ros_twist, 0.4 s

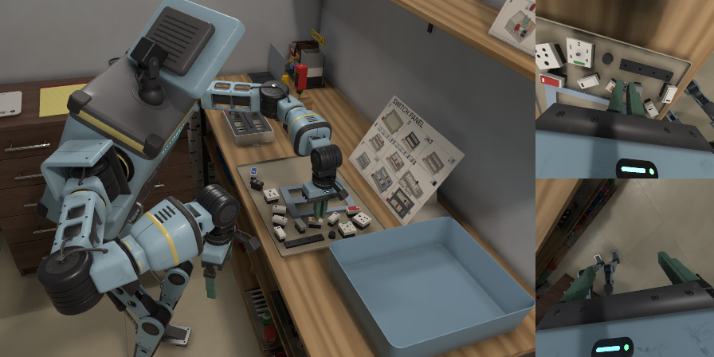R 401 -335 193, 0 0 -100, 0 -100 0, 110. L 598 60 92, 1 0 -100, -84 -55 -1, 8. Base. Camera 642 -1061 1027, -15 79 -59, 98 21 4

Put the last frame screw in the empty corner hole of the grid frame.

right_twist: {linear: {x: 0.000, y: 0.000, z: 0.000}, angular: {x: 0.00, y: 0.00, z: 0.00}}
right_gripper: {position: 0.110}
left_twist: {linear: {x: -0.157, y: 0.182, z: 0.051}, angular: {x: 0.00, y: 0.00, z: 0.37}}
left_gripper: {position: 0.000}
cmd_vel: {linear: {x: 0.000, y: 0.000}, angular: {z: 0.000}}
